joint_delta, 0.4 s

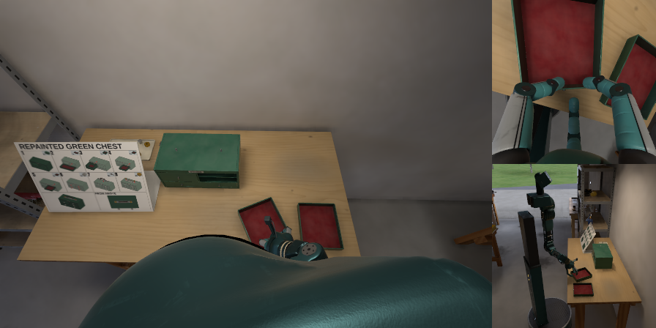R joints 82 -12 107 42 -111 41, 223 -217 62, 32 -22 -92, -52 -85 2, 36, tips 0 -26 152, 22 13 153, -23 13 153. Torso joints 845. Base. Head -26 57. Camera 93 -30 876, 49 -23 -84, -43 -90 0

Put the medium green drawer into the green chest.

R485506408477576455484t500509500i492495500m508495500 B500500500
